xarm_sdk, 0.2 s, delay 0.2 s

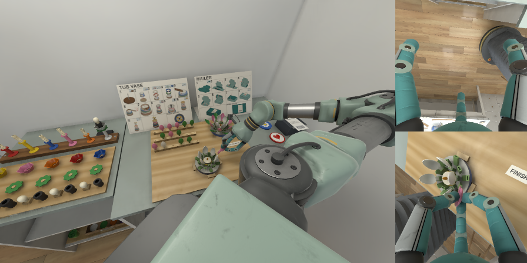R 222 -457 118, 38 41 -83, -56 -62 -56, 3, tips 0 -12 146, 7 4 145, -7 4 145. L 553 333 340, 0 0 -100, 0 -100 0, 142, tips 0 82 147, 71 -41 147, -71 -41 147. Base. Head -51 45. Camera 75 -64 614, 45 -55 -70, -77 -63 0
right.set_servo_cartesian([222.4, -457.1, 118.0, -146.2, -0.2, -42.1])
right.set_gripper_position(16)
right.move_thumb(0.0, -11.9, 146.0)
right.move_index(6.7, 4.2, 144.9)
right.move_middle(-7.1, 4.2, 145.2)
left.set_servo_cartesian([553.3, 332.8, 340.3, 180.0, 0.1, 0.1])
left.set_gripper_position(850)
left.move_thumb(0.0, 82.0, 146.6)
left.move_index(71.1, -41.0, 146.5)
left.move_middle(-71.1, -41.0, 146.5)
base.move(0.0, 0.0, 0.0)
head.move(-50.8, 44.5)

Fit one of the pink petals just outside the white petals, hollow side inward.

right.set_servo_cartesian([219.0, -449.2, 103.5, -145.3, -1.4, -39.7])
right.set_gripper_position(0)
right.move_thumb(0.0, 0.7, 139.6)
right.move_index(-1.9, -6.1, 138.4)
right.move_middle(1.9, -5.8, 138.2)
left.set_servo_cartesian([553.7, 332.8, 340.1, 179.9, 0.0, 0.1])
